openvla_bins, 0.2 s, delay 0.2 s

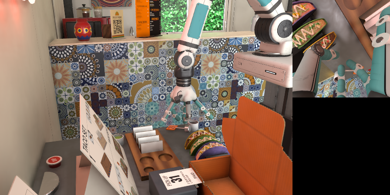R 153 93 1020, 2 95 30, -25 -28 93, 25, tips 0 -20 141, 108 -35 134, 12 16 143, -13 18 143, -110 -36 131. Base. Camera 1360, -2 -95 -32

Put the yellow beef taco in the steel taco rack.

139 127 124 131 128 128 71 128 128 128 129 128 126 128 128 128 128 128 128 128 128 128 128 128 128
